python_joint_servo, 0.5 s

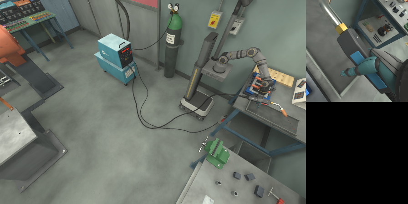R joints 3 44 -31 81 20 44 45, 548 -215 258, 8 39 -92, 23 -90 -36, 51, tips 31 10 107, 20 111 91, 4 36 79. Torso joints 561. Base. Camera 187 -1414 1325, -36 43 -83, 79 62 -2
arm.servo_j([0.045, 0.773, -0.545, 1.417, 0.345, 0.761, 0.787])
arm.gripper.move(0.051)
arm.move_thumb(0.031, 0.010, 0.107)
arm.move_index(0.020, 0.111, 0.091)
arm.move_middle(0.004, 0.036, 0.079)
torso.move(0.561)
base.move(0.000, 0.000, 0.000)

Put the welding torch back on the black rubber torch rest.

arm.servo_j([-0.240, 0.972, -0.774, 1.475, 0.204, 0.521, 1.113])
arm.gripper.move(0.036)
arm.move_thumb(0.030, 0.031, 0.106)
arm.move_index(0.020, 0.109, 0.093)
arm.move_middle(0.004, 0.028, 0.069)
